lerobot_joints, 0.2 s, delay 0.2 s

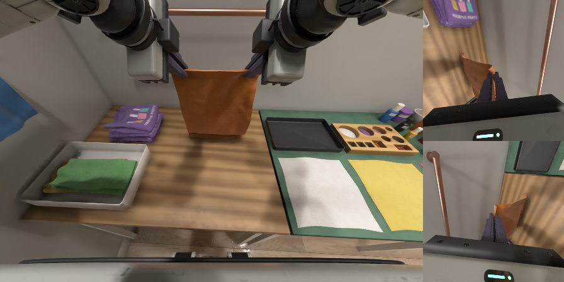R joints 112 38 -83 121 70 -87 -8, 516 -99 1116, 73 10 -68, -68 3 -73, 3. L joints 104 36 -75 119 67 -87 -15, 523 77 1116, 72 -18 -67, 68 -3 73, 8. Torso joints 315. Base. Head 0 50. Camera 147 0 1280, 64 0 -77, 0 -100 0
{"right_j1.pos": 112.0, "right_j2.pos": 38.4, "right_j3.pos": -82.7, "right_j4.pos": 120.6, "right_j5.pos": 69.7, "right_j6.pos": -86.6, "right_j7.pos": -7.9, "right_grip.pos": 2, "left_j1.pos": 104.1, "left_j2.pos": 36.3, "left_j3.pos": -75.0, "left_j4.pos": 118.6, "left_j5.pos": 66.9, "left_j6.pos": -87.5, "left_j7.pos": -14.7, "left_grip.pos": 7, "t1.pos": 315.3, "forward.pos": 0.0, "left.pos": 0.0, "turn_left.pos": 0.0, "pan.pos": 0.1, "tilt.pos": 50.0}

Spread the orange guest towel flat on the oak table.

{"right_j1.pos": 111.0, "right_j2.pos": 39.0, "right_j3.pos": -81.9, "right_j4.pos": 124.5, "right_j5.pos": 73.4, "right_j6.pos": -88.4, "right_j7.pos": -4.5, "right_grip.pos": 0, "left_j1.pos": 104.4, "left_j2.pos": 37.1, "left_j3.pos": -75.7, "left_j4.pos": 122.0, "left_j5.pos": 71.3, "left_j6.pos": -88.9, "left_j7.pos": -11.3, "left_grip.pos": 5, "t1.pos": 314.6, "forward.pos": 0.0, "left.pos": 0.0, "turn_left.pos": 0.0, "pan.pos": 0.1, "tilt.pos": 49.9}
